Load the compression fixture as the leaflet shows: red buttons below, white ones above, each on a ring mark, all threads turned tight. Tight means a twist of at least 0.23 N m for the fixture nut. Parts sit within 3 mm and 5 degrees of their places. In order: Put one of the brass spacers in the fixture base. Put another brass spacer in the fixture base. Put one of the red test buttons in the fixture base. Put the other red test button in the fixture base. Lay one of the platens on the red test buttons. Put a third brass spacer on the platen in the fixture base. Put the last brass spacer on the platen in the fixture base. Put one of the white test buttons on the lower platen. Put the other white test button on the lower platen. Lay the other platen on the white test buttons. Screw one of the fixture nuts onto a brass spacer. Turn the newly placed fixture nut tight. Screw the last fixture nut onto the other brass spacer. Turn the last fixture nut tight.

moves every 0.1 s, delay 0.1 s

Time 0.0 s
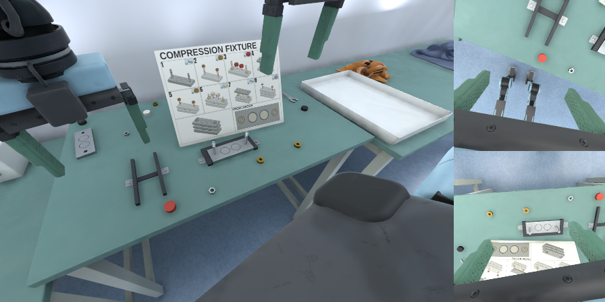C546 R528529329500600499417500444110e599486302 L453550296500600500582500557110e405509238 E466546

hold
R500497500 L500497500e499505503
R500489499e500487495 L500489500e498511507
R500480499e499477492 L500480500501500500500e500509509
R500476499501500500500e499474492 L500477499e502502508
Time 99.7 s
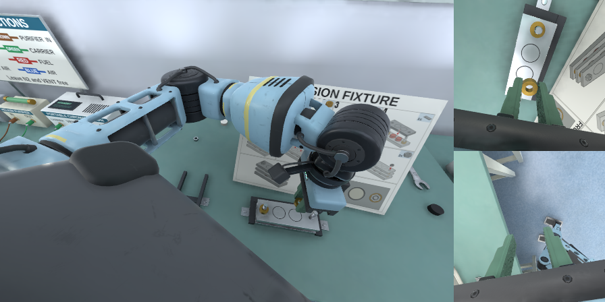C550 R607579217500600500483500401041e615539141 L546597291500600501514499599021e483552333 E539550

L512506495500502499500
L505504498
L502501499
hold
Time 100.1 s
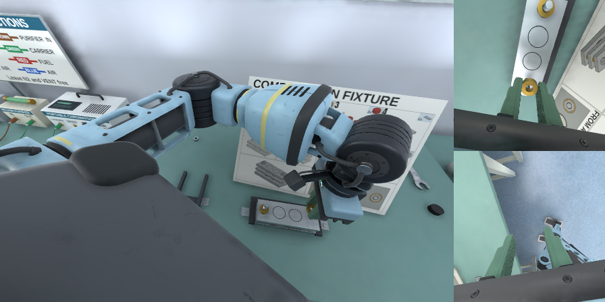C550 R607578217500600500483500401041e615539141 L549599289500600501516499599021e485553331 E539550

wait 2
L501500500
L502501500
L503502499
L504502499
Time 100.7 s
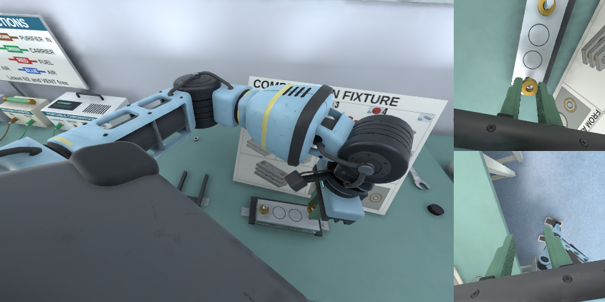C550 R607578217500600500483501401041e615539141 L550599289500600501516499599021e486553331 E539550

L505502500
L504502500
L504502499
L504501499
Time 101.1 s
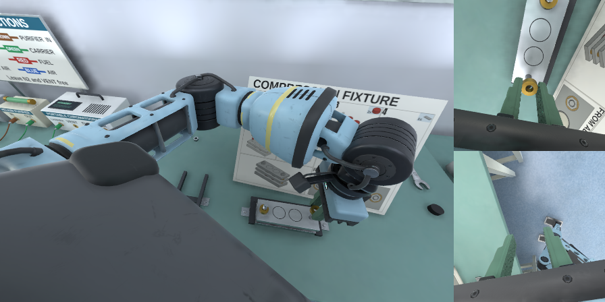C550 R607579217500600500483500401041e615539141 L552600289500600501516499599021e487553330 E539550

L503502499
L501504500
L500505500
L500505501
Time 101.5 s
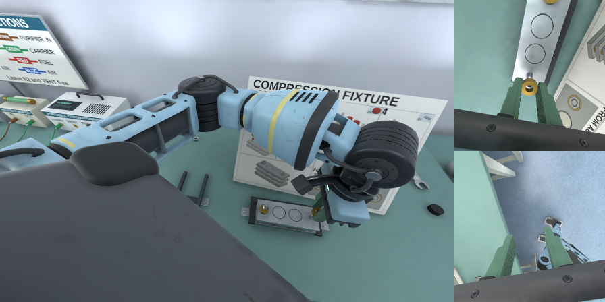C550 R607579217500600500483500401041e615539141 L553601289500600501516499599021e488554329 E539550

L500505500
L500505500
L500505500
L500506500
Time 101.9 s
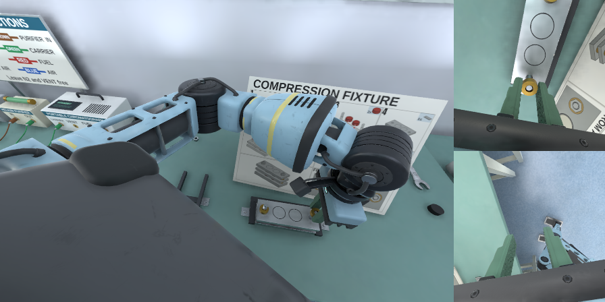C550 R607579217500600500483501401041e615539141 L553603289500600501516499599021e488555329 E539550

L500505500
L500505500
L500505500
L500505500
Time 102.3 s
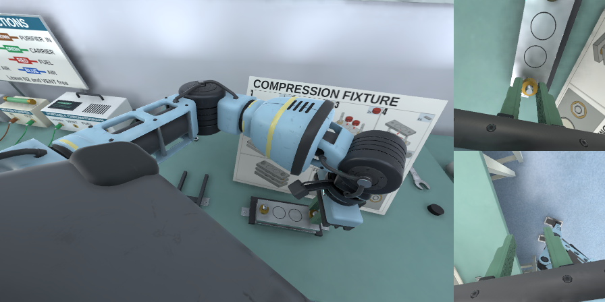C550 R607579217500600500483501401041e615539141 L553606289500600501516499599021e488557329 E539550

L500505500
L500505500
L500505500
L500505500
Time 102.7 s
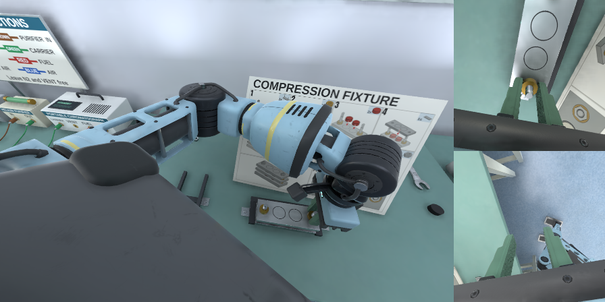C550 R607578217500600500483501401041e615539141 L553608289500600501516499599021e488557329 E539550

L500504500
hold
hold
L500500500500500500522
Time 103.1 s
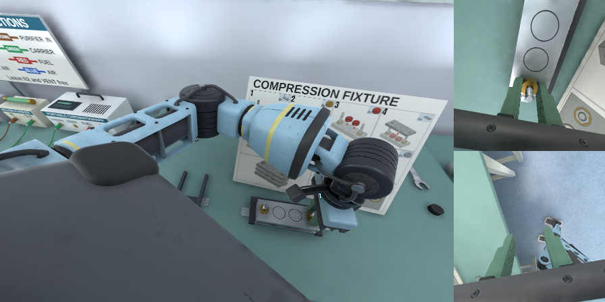C550 R607578217500600500483501401041e615539141 L553609289500600501516499599021e487558329 E539550

hold
hold
hold
L500498500
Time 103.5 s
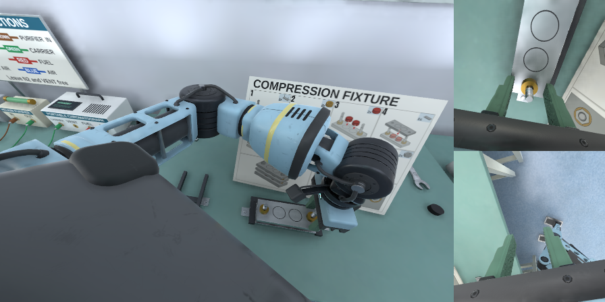C550 R607579217500600500483501401041e615539141 L553609289500600501516499599043e487558329 E539550

L500488500
L498477501500499500500
L487472505500498500500
L474474511500497500500
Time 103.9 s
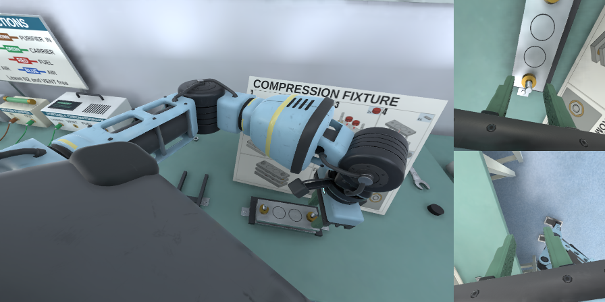C550 R607579217500600501483501401041e615539141 L551601290501600501515499599043e486554331 E539550

L460484516500495501500
L453494519500494501500
L450500521500494500500
L450501521500494500500
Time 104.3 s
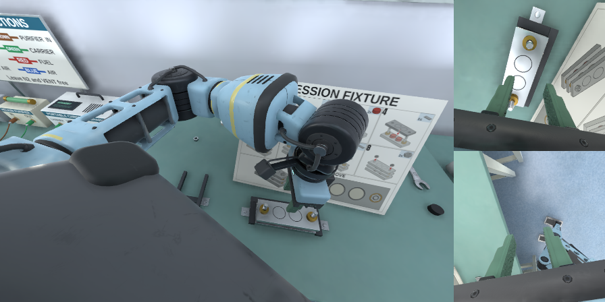C550 R607579216500600501483501401041e615539141 L532596297501600501507499600043e468553339 E539550

L450501520500494501500
L450502520499494501500
L450503520499494501500e441496505
L450503520500493501500
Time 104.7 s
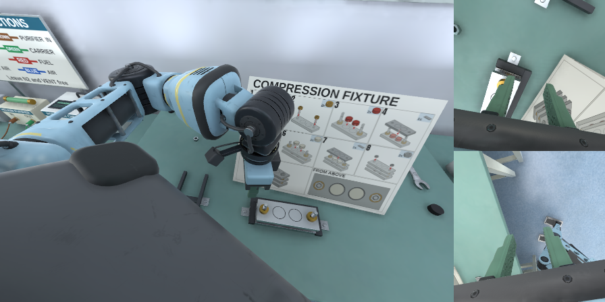C550 R607578216500600501483501401041e615539141 L510597306500600500497500600043e443553343 E539550

L450503520500493501500
L451503520500494500500
L451504520500494500500
L451503520500494501500
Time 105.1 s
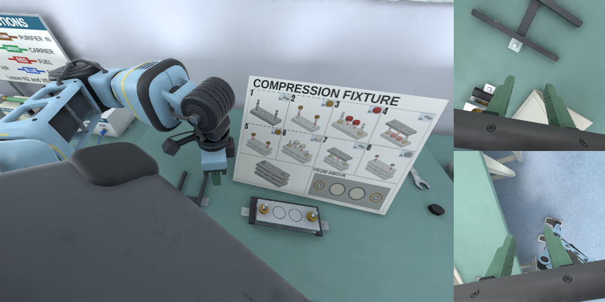C550 R607578216500600501483501401041e615539141 L488598315501600501487500599043e415551338 E539550

L450503520500494501500
L451503521500494500500
L454504525500494500500
L462504530500494500500
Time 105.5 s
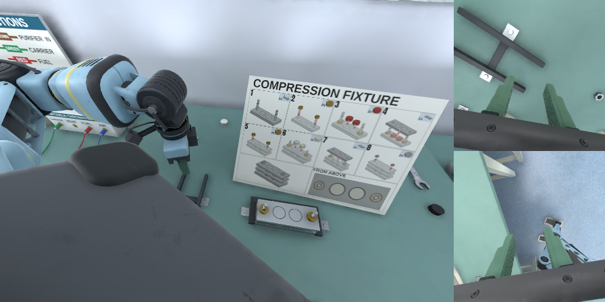C550 R607578216500600501483501401041e615539141 L469599323500600500480500598043e395547328 E539550

L484504539500494500500
L507504546500493501500
L523504547500493501500e529508524
L530504546501494500500
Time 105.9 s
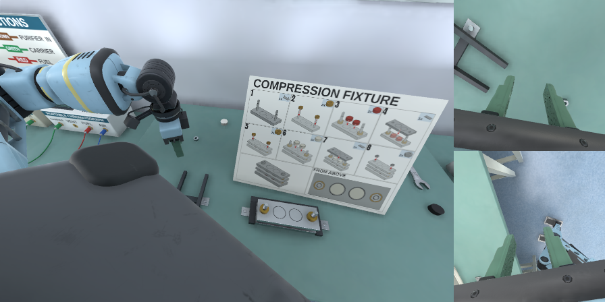C550 R607578216500600500483501401041e615539141 L465601340500600500470500595043e388545323 E539550

L531503545501494500500
L531503543500494500500
L532503544500494500500
L532503545501494500500
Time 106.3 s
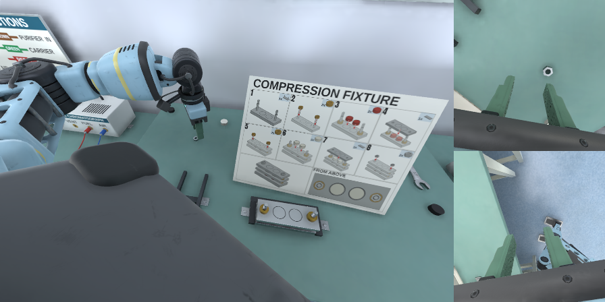C550 R607578216500600500483500401041e615539141 L479603362500600499460501592043e407550335 E539550

L532503544501493500500
L532504543501493500500e544501514
L531507541501494500500e545501511
L527510536501495500500
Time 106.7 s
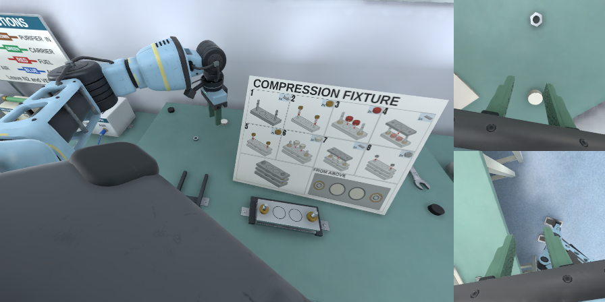C550 R607578216500600500483500401041e615539141 L492605381500600499452500587043e426552341 E539550

L518515523
L509515511501499500500
L504510504
hold
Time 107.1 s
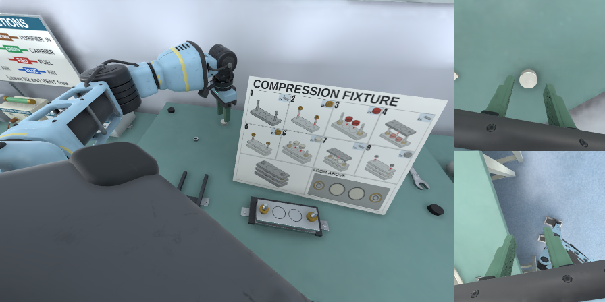C550 R607579217500600500483500401041e615539141 L497611388500600500449500586043e435554342 E539550

hold
hold
L501508499
L501515499
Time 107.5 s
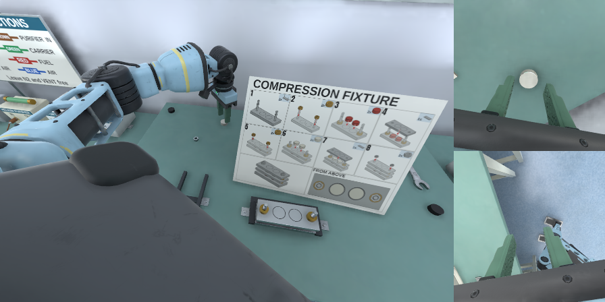C550 R607579217500600501483501401041e615539141 L497613388500600500449500586043e435555342 E539550

L501517500
L500513500
L500507500
L500502500
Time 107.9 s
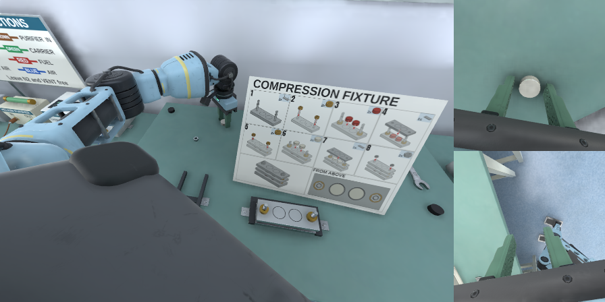C550 R607579217500600500483500401041e615539141 L497618387499600500449500586043e435557342 E539550

hold
hold
L500500500500499499460
L500500500500499499460
L500500500500500500460
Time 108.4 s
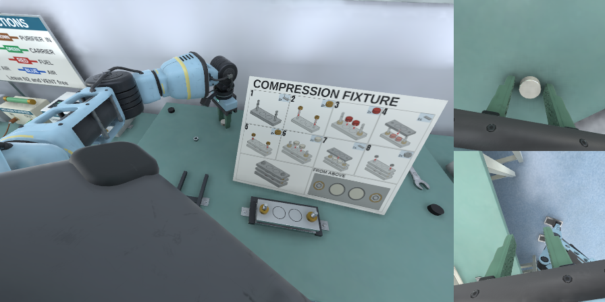C550 R607579217500600500483501401041e615539141 L497618387500600500449500586028e435557342 E539550

L500500500500501500472
L500498500
L499487500
L498476498
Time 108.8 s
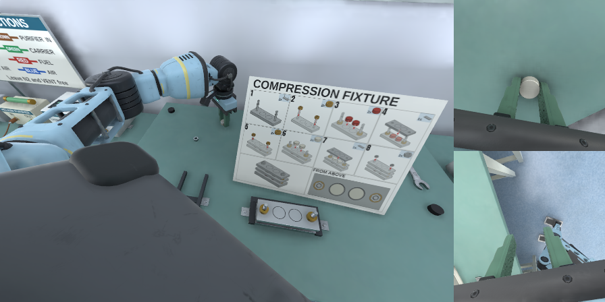C550 R607579216500600500483500401041e615539141 L497616387500600500449500586026e435556342 E539550

L490470487500502500500
L481471474500504501500
L472480465500505500500
L468492460499506500500
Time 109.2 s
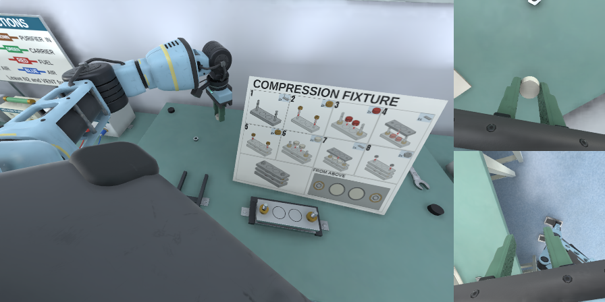C550 R607579217500600501483501401041e615539141 L490605378500600501454499589026e422552340 E539550

L466497457499507500500
L467497457499507500500
L467498457499507501500
L467498457499507501500
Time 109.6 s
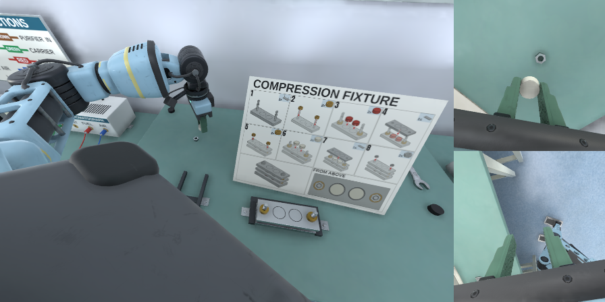C550 R607579217500600501483501401041e615539141 L475603359500600501463499593026e403549333 E539550

L466498456499507500500
L467497456499507500500
L469497455499507500500
L476497454499507500500
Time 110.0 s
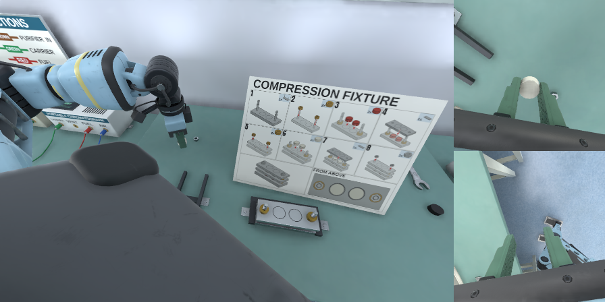C550 R607579217500600501483501401041e615539141 L461602340500600501473499596026e386544321 E539550

L498497456499507501500
L522496460499507500500
L538497467499507500500e535512530
L546497474500507500500
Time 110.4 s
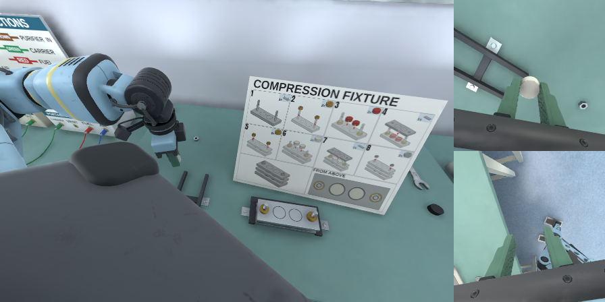C550 R607578216500600500483500401041e615539141 L468600323500600500483500599026e390545325 E539550

L549496477500507500500
L549497476499507500500
L548497476500507500500
L548496477500507500500e563507520
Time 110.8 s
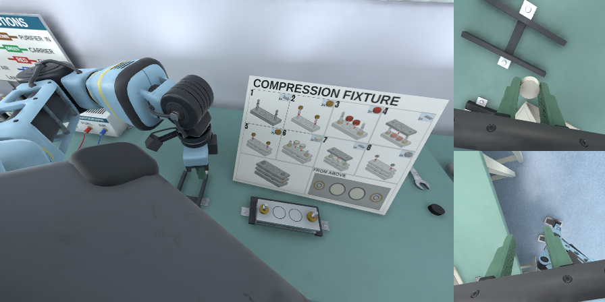C550 R607578216500600500483500401041e615539141 L489598313500600500494500600026e417551339 E539550

L549496477500507500500e565504514
L548497477500507500500e564504508
L549498477500507499500e563502502
L549498477500507499500e560502497
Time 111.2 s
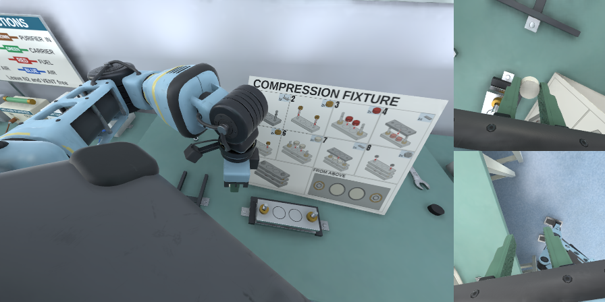C550 R607578216500600500483500401041e615539141 L510597303499600500504500600026e446553343 E539550

L549498477500507499500e558502492
L547501477500506500500e554502489
L539511481500505499500
L528521487500504499500
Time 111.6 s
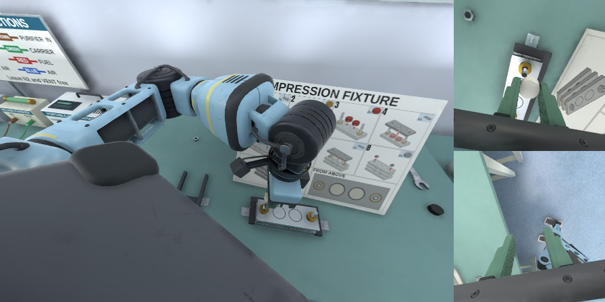C550 R607579217500600500483500401041e615539141 L530599294500600501514499599026e469554339 E539550

L514523494
L504518498
L500511500
hold
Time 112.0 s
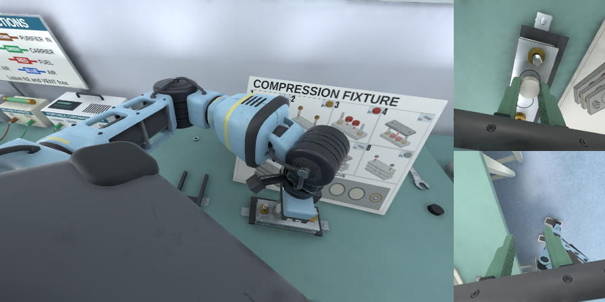C550 R607579217500600500483500401041e615539141 L534607292500600501515499599026e472559337 E539550

hold
hold
L499503500499501500500
L498506500
L498507500
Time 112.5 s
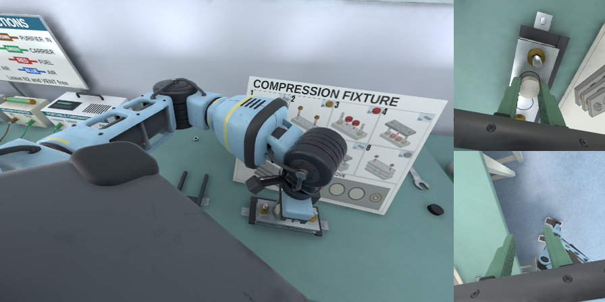C550 R607579217500600501483501401041e615539141 L534608292500600500516500599026e471560337 E539550

L499505500
L500503500
hold
hold
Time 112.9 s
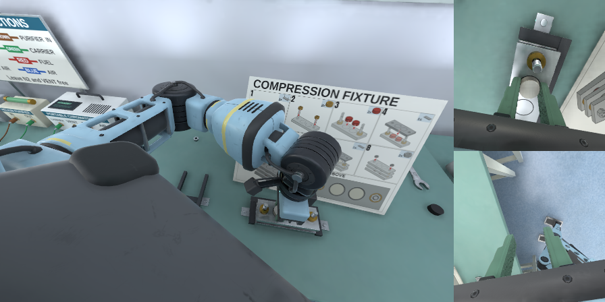C550 R607579217500600500483500401041e615539141 L533609292500600500516500599026e471560337 E539550

L500500500
hold
hold
hold
L500500500500500500515
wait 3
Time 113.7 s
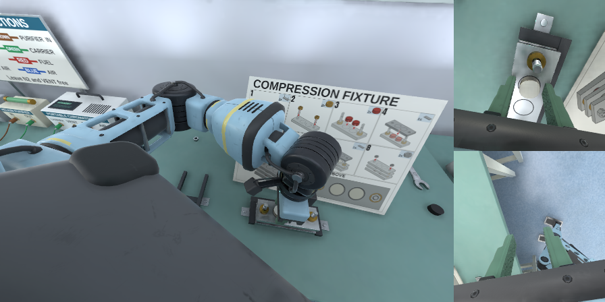C550 R607579217500600500483501401041e615539141 L533609292500600500516500599041e471560337 E539550

L500496500
L500484500
L496473503
L484468509
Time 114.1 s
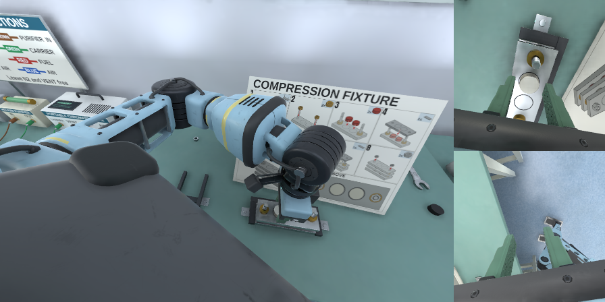C550 R607579217500600500483501401041e615539141 L533603292500600500516500599041e471557337 E539550

L471469516
L460478522
L455486526
L453489527
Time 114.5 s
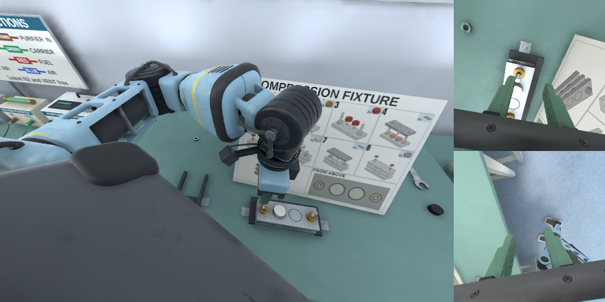C550 R607579217500600501483501401041e615539141 L517592301501600500516500599041e453552342 E539550

L453489527
L453488527e439489498
L453488527e438487493
L453488527
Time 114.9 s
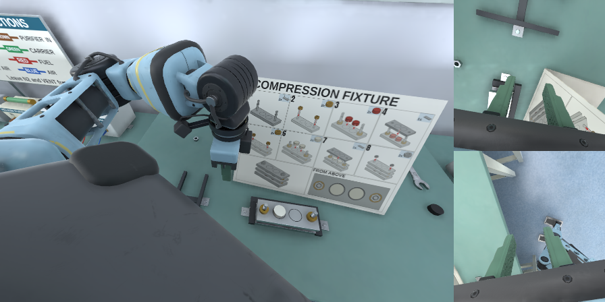C550 R607579217500600501483501401041e615539141 L496587313501600500516500599041e426548342 E539550

L453489527
L453488527
L454488527
L457489525
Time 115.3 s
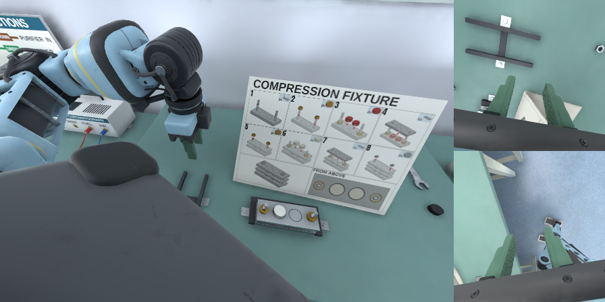C550 R607579217500600501483501401041e615539141 L476582325501600499516500599041e400544332 E539550

L462491522
L472493516501500501500
L483496510
L493498505
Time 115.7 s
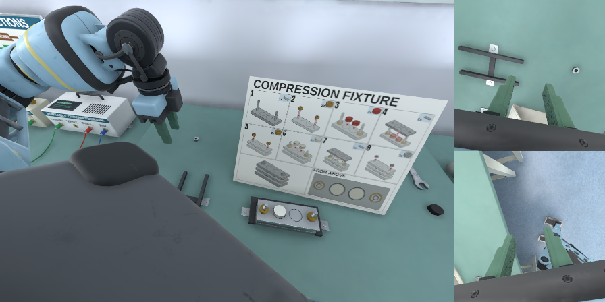C550 R607579217500600501483501401041e615539141 L463579332500600500516500599041e388541323 E539550

L498499501500500500500
hold
hold
B500499501
B499497505
